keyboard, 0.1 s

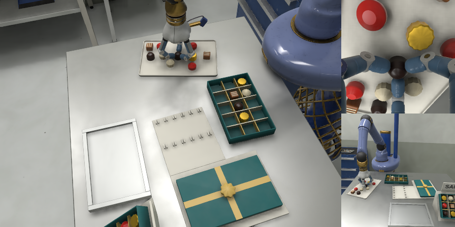R -17 744 767, 0 100 1, -19 1 -98, 21, tips 0 -20 132, 16 9 133, -16 9 133. Camera 1657, -5 82 58, 100 6 0

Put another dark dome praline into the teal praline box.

> r5 x15
